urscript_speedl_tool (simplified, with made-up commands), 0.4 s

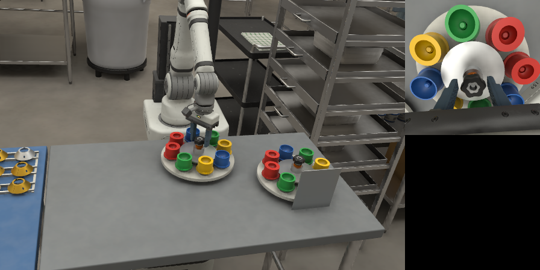R 68 810 1289, 0 100 0, -81 0 59, 51. Base. Camera 912, 5 52 85, 100 -10 0

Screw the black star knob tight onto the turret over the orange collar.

speedl(in_tool([0.000, 0.000, 0.000, 0.00, 0.00, -0.10]), a=5)
rq_move(138)
set_base([0.000, 0.000, 0.000])
